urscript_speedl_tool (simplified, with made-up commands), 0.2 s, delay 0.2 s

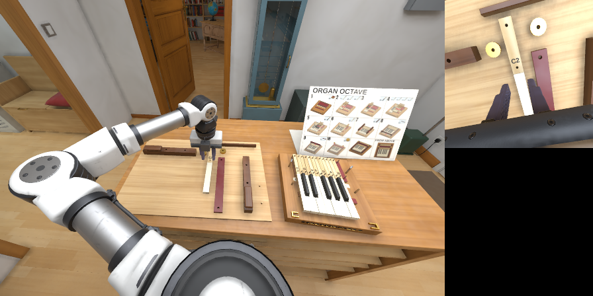R -56 489 431, 0 100 1, 100 0 -6, 31. Base. Camera 1460, 0 71 70, 100 0 0

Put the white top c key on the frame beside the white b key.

speedl(in_tool([-0.004, 0.003, 0.090, 0.00, 0.00, 0.00]), a=5)
rq_move(182)
set_base([0.000, 0.000, 0.00])
